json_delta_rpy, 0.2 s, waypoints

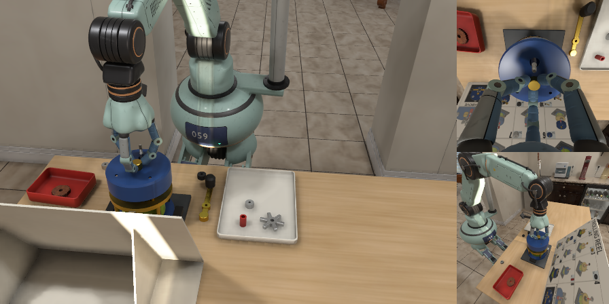R 566 5 163, -1 -1 -100, 39 92 -1, 15, tips 0 -13 146, 15 9 146, -14 9 146. Base. Camera 1197 334 661, -80 -18 -57, -22 98 0

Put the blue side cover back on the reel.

{"arm": {"position": {"x": -0.2, "y": 0.0, "z": -11.3}, "rotation": {"roll": 0.0, "pitch": -0.1, "yaw": 0.4}, "grip": 0.00, "thumb": {"thumb_x": 0.0, "thumb_y": 19.6, "thumb_z": -11.0}, "index": {"index_x": -24.4, "index_y": -14.9, "index_z": -17.1}, "middle": {"middle_x": 24.9, "middle_y": -15.0, "middle_z": -17.3}}}
